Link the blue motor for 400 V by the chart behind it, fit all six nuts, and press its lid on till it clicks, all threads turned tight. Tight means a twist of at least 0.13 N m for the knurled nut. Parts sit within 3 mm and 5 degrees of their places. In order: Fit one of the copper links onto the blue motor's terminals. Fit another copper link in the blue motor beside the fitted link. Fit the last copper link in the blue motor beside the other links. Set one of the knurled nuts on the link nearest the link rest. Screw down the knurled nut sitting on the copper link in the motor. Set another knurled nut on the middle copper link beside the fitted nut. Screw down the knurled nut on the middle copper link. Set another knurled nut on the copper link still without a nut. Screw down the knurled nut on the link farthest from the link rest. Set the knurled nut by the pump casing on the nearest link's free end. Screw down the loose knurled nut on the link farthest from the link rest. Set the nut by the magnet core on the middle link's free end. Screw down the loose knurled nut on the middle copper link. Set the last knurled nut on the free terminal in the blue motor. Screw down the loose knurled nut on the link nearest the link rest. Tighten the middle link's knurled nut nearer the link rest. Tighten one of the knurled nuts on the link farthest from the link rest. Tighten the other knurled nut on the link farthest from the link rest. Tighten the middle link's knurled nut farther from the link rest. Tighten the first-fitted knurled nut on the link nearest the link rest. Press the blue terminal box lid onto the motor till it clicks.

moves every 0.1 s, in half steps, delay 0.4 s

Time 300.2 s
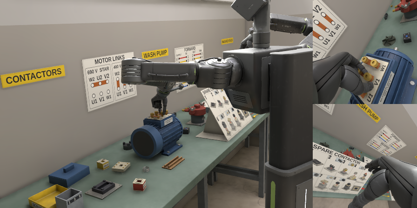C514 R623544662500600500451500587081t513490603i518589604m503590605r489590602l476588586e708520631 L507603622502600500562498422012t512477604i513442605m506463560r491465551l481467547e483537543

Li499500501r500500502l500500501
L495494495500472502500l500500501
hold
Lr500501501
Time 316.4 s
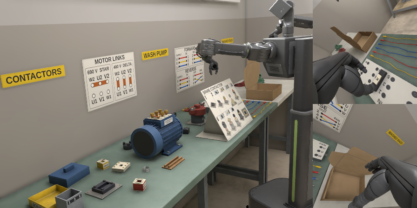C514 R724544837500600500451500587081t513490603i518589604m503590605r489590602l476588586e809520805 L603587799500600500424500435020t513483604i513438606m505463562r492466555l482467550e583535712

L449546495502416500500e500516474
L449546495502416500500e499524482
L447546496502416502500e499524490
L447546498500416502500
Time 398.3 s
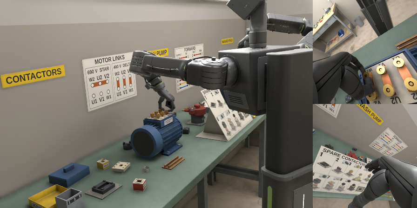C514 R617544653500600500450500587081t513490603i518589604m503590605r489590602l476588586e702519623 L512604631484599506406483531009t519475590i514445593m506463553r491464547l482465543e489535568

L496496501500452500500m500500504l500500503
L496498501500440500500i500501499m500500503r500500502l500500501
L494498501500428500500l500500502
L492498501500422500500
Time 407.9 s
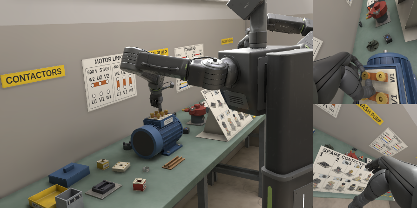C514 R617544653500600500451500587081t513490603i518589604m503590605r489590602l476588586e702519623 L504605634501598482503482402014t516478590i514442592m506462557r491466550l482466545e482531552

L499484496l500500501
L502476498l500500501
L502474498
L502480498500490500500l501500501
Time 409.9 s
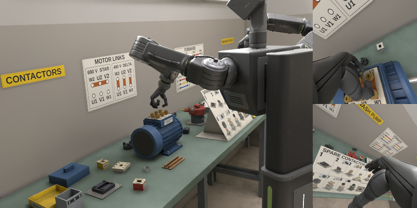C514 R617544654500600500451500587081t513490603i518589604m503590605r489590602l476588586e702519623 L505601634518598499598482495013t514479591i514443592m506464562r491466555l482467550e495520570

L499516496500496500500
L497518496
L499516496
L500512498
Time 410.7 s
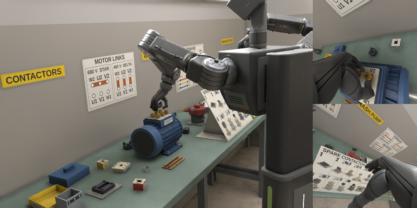C514 R617544653500600500451500587081t513490603i518589604m503590605r489590602l476588586e702519623 L505605634517598504596483521013t514479591i514443592m506464562r491466555l482467550e501518576

Lt500495500i500505500
hold
Li500505500
Li500505500
Lt500500499i501504498
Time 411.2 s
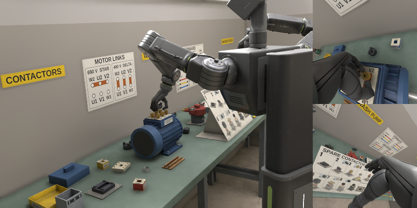C514 R617544653500600500451500587081t513490603i518589604m503590605r489590602l476588586e702519622 L505605634517599504596483521012t514478591i514444592m506464562r491466555l482467550e501518576

Lt501491495i502511493m500500498r500500498l500500498
Lt502483490i504518488m500500497
Lt503481489i505519486r500500497
L502498498500508500500t503480489i505521486m500500497l501500498
L502498498500524500500m500500497r500500498
L500498498500538500500r500500498l501500498
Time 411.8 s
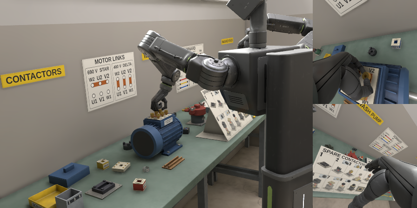C514 R617544653500600500450500587081t513490603i518589604m503590605r489590602l476588586e702519623 L505605634517598504596483521006t515474590i515448592m506463560r491466553l482467548e501518576

L500500498500548500500i505522485m500500497r500500498l500500498
L500500500500552500500
L500500500500552500500i505522484m500500497r500500498l500500498
L500500502500546500500e474512476
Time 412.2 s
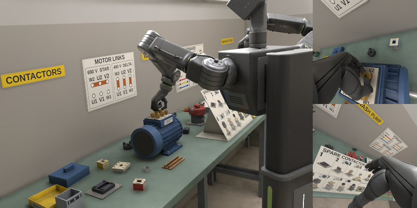C514 R617544653500600500450500587081t513490603i518589604m503590605r489590602l476588586e702519623 L505605634517599501598483508005t516473590i515448592m506463557r491466551l483467546e500518575

L502500502502536500500
L502500502502526500500t498480488m500499499r500499498l500499499
L502500502500522500500e486512488
L502500502500518498500
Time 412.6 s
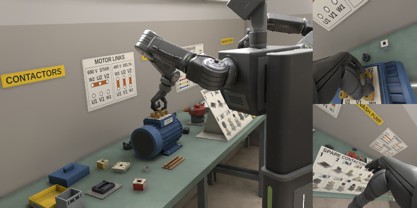C514 R617544653500600500450500587081t513490603i518589604m503590605r489590602l476588586e702519623 L505605634516599497597483481005t518473590i515448593m506463554r492466549l482467544e497517571

L502500502500518498500e484520488
L502500502500518498500
L502500502500518500500
L505500503500520500500
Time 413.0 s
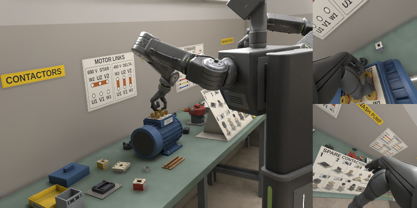C514 R617544653500600500450500587081t513490603i518589604m503590605r489590602l476588586e702519623 L505605633516599495594483471005t518473590i515447593m506463553r492466548l482466543e494519568

L505500503502518500500e488514490
L505500503502518500500
L505500503502518500500e484522486
L505500503500520500500t497482488i505523482r500499499l500499499
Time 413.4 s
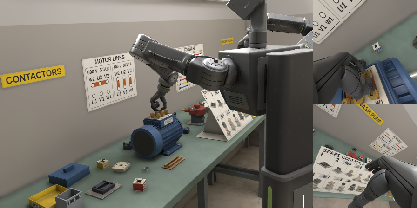C514 R617544653500600500450500587081t513490603i518589604m503590605r489590602l476588586e702519623 L504605633516599493590483461005t518472590i515447593m506462553r492466547l482466543e492521566

L505500503500518500500
L505500505500518500500
L505500505500518500500
L507500505500520498500
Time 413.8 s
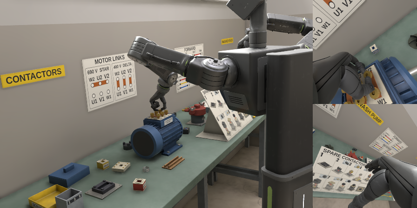C514 R617544653500600500450500587081t513490603i518589604m503590605r489590602l476588586e702519623 L504605633515599492587483453005t518472590i515447593m506462553r492465547l482466543e489523564

L507500503500520498500e490512489
L507500505500526498500e486522486
L502500502500498500500e503498504
Lt496482489r500499500e507492509
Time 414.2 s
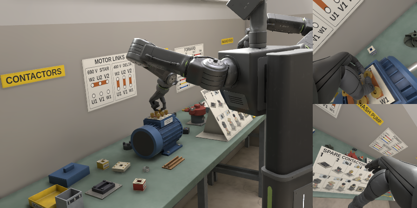C514 R617544653500600500450500587081t513490603i518589604m503590605r489590602l476588586e702519623 L504605633514599491582483445005t518472590i515448593m506462553r492465547l481465542e488524563

hold
hold
hold
L500500498500500500500
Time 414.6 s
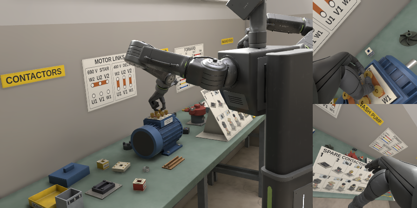C514 R617544653500600500451500587081t513490603i518589604m503590605r489590602l476588586e702519623 L504605633514599490580483443005t518473590i515448593m506462553r492464547l481465542e488524562

hold
hold
Li505523481
hold
hold
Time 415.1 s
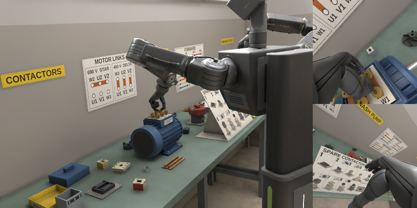C514 R617544653500600500451500587081t513490603i518589604m503590605r489590602l476588586e702519623 L504605633514599490581483444005t517473590i515448593m506462553r492464547l482465542e488524562

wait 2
L502498498t499484492i505521483
L502500500t498492497i503511494
Lt500501500i500499500
L504498499
L504490501t500502500i499498500
L502480500t500503500i499497500
L500476498t500505500i499496499
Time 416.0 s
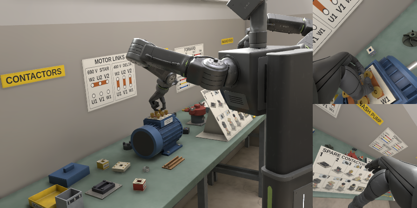C514 R617544653500600500450500587081t513490603i518589604m503590605r489590602l476588586e702519623 L504605633514599490582483445005t517473590i516448593m506462553r492464547l482465542e488524562

L499476496500496500500t499504500i499496499m500501504r500501504l501502502
L497484490500482500500t498503500i500498499m500500505r500501503l500502504
L494492487500462500500m500500505r500502506l500501503
L489498481500442500500m499500505r500500503l500500505
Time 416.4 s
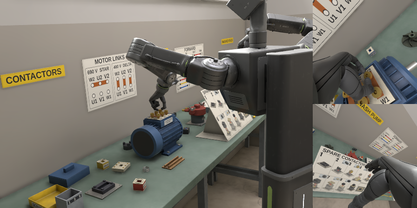C514 R617544654500600500451500587081t513490603i518589604m503590605r489590602l476588586e702519623 L504603634514599490581483444009t517475590i514445593m506462553r492464547l482465542e488523562

L489500477500428500500m499501504r500500503e513492518
L488500473500422500500r500500502e522478523
L488498472500420500500m500500502e530466528
L486498474500426500500r500500501l500500501e532466528
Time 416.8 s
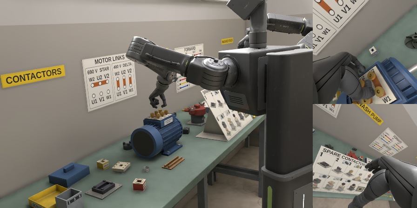C514 R617544653500600500451500587081t513490603i518589604m503590605r489590602l476588586e702519623 L503601632515599493590483459014t515479590i514442592m506463559r492466552l482467546e489522562

L489498479500436500500r500500501e526478524
L492504485500456500500
L495510493r500501501
L497516494
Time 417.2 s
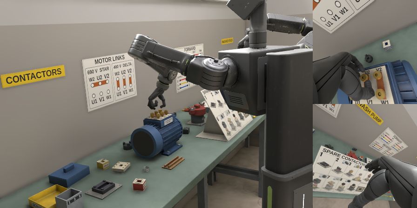C514 R617544653500600500451500587081t513490603i518589604m503590605r489590602l476588586e702519623 L502601629518598499598482496013t515479590i514442592m505464562r492466554l482467549e493518566

L499518496
L500518498
L502514498
L500508498
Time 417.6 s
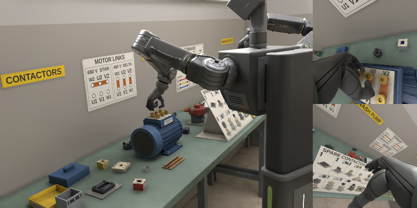C514 R617544653500600500451500587081t513490603i518589604m503590605r489590602l476588586e702519623 L500602627517598504596482520013t515479590i514442592m505463562r492466555l482467550e494517568

hold
hold
hold
L499500496t499498501i500503500
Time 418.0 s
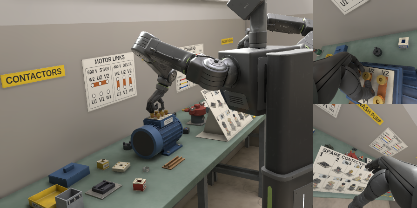C514 R617544653500600500451500587081t513490603i518589604m503590605r489590602l476588586e702519623 L500605627517598504596482520013t515479590i514442592m505463562r492466555l482467550e494519569

Lt500495501i501505500
Li501505500
L499498496500502500500t500497500i500505500
L499498496500516500500t500498499i500500499
L500498498500532500500t500503499i500502499
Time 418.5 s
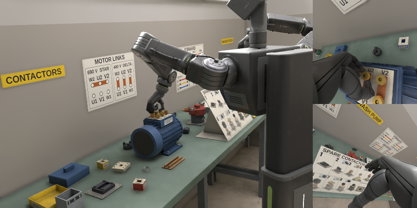C514 R617544653500600500451500587081t513490603i518589604m503590605r489590602l476588586e702519623 L500605627517598504596482520009t514476591i515445592m505463562r492466555l482467550e494519569

L500500498500544500500t501494496i502509495m500500499r500500499l501500499
L500498498500550500500t501486492i503517490m500500497r500500497l501500498
L500498498500550500500t502480489i504521486e489494479
L500498500500552500500t501482490i504520486m500500497l500500498e482506474
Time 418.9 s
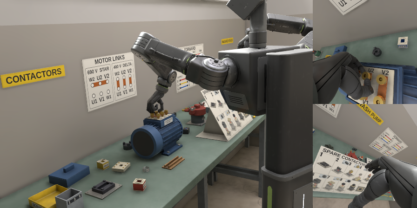C514 R617544654500600500451500587081t513490603i518589604m503590605r489590602l476588586e702519623 L500605627517598502598483513008t515475591i515446592m505463562r492466555l482467550e493519568

L500498500500552500500t501481489i503522485m500500497r500500498l500500498
L502500500502552500500r500500498e470528464
L502500500502552500500i505522485m500500497r500500498l501500498e468534462
L502500500502550500500i505522484r500500498e468538462
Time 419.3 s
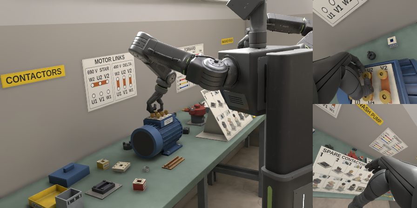C514 R617544653500600500450500587081t513490603i518589604m503590605r489590602l476588586e702519623 L500605627517598497597483486006t516473590i515447592m505463559r492466553l482467548e491518564

L502500500500542500500e475534469
L502500500500530500500m500500498r500500498l500500498
L502500500500522500500
L504500501500518500500
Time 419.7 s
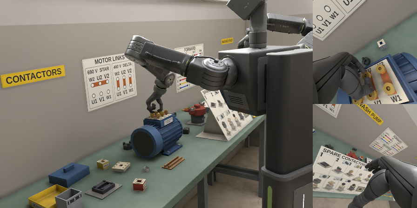C514 R617544653500600500450500587081t513490603i518589604m503590605r489590602l476588586e702519623 L499605626516599493589483458005t518473590i515447593m505463556r492467550l483467545e486523558

L504500501500518500500m500499498r499499499l500499499
L504500501500518498500
L504500501500518498500e492512489
L504500499500518498500
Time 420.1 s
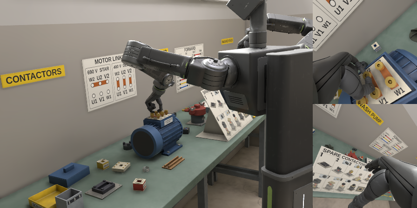C514 R617544653500600500450500587081t513490603i518589604m503590605r489590602l476588586e702519623 L499605626514599490582483445005t519473590i515447593m505463554r492467548l482467544e484525555

L504500499500518500500t496481488r500499499l500499500e490520487
L504500499500518500500
L504502499500518500500
L504502499502520500500
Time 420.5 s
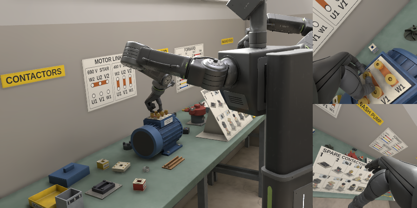C514 R617544653500600500451500587081t513490603i518589604m503590605r489590602l476588586e702519623 L499605627513598489576483437006t519473590i515447592m505462552r491466548l482466543e483527553

L504502499502528498500
L504502497500540498500
L504502497500548498500
L504502497500550500500
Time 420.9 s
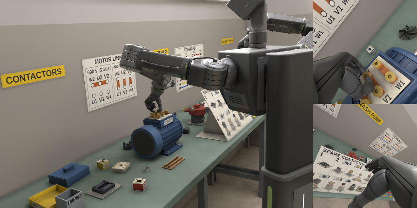C514 R617544653500600500451500587081t513490603i518589604m503590605r489590602l476588586e702519623 L499605627511599488569483429005t519473590i515448592m505462552r492465547l482465543e482529551

L504502497500552500500
L504502497500550500500
L502502498500542498500
L503502495500532498500t494482488i505522483r500499500
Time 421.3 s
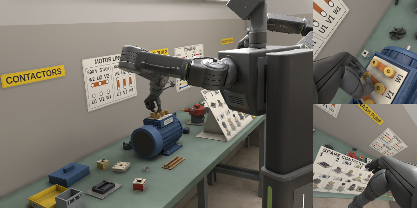C514 R617544653500600500451500587081t513490603i518589604m503590605r489590602l476588586e702519623 L499605627508599485549483414005t519473590i515448592m505462552r492465547l482465543e481530548

L501502496500524500500
L501502496500518500500
L501502494500518500500
L501502494500520498500
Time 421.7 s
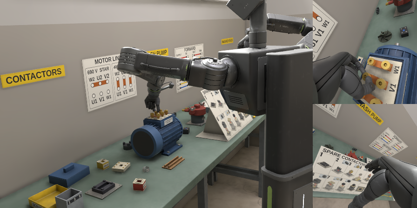C514 R617544653500600500451500587081t513490603i518589604m503590605r489590602l476588586e702519622 L499605627505599484530483406005t520473590i515448592m505462552r492465547l482465543e480531545

L499502494498528498500
L499502494498536500500e500500498
L499502494500530500500
hold
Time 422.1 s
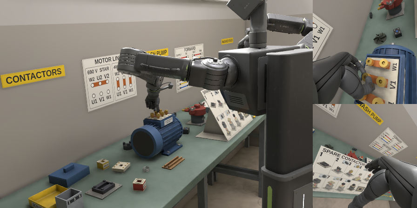C514 R618544654500600500451500587081t513490603i518589604m503590605r489590602l476588586e702519622 L499605627503599484520483403005t520472590i515448592m505462552r492464547l482465543e480531545

hold
hold
Lt493482487
hold
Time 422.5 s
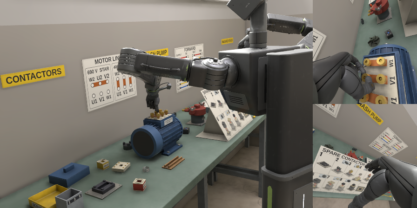C514 R618544654500600500451500587081t513490603i518589604m503590605r489590602l476588586e702519622 L500605628500599483503483401004t519472590i515448592m505462552r492464547l482465543e479531544

L497500496500500500500
hold
L497500496
hold
Lt496489494i503515491
L495502495500500498500t499498499i500503499
L495502493t500501500i500499500
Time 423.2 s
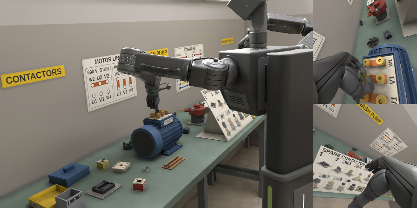C514 R618544654500600500450500587081t513490603i518589604m503590605r489590602l476588586e702519622 L500605628500599483503483401004t519472590i515449592m505462552r492464547l482465543e480531544

L495502493498500498500t500502500i500498500
Lt500503500i500497500
Lt500503500i500497500
L499500496500500500500t498506500i499495499m500501503r500500501l500501502
Lt497504500m500500505r500503503l500502503
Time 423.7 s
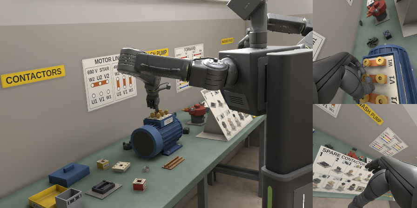C514 R617544653500600500450500587081t513490603i518589604m503590605r489590602l476588586e702519623 L499605627500599483502483401006t519473590i515447592m505462552r492464547l482465543e479531544

Lt496503500i499498500m500500505r500502505l500502505
Lm500500505r500501503l500500503
Lt498500500i500501500m500500505r500500502l500500503
Lm500501504r500500502
